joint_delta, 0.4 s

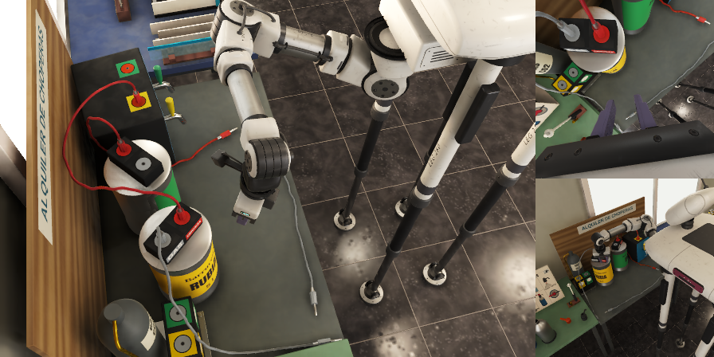R joints 22 109 -80 111 -79 99 -57, 627 242 360, 18 -11 -98, -53 -85 0, 33. Torso joints 666. Base. Camera 708 740 1305, -13 -51 -85, -97 24 0

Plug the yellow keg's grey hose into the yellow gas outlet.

R396427444468484437484500
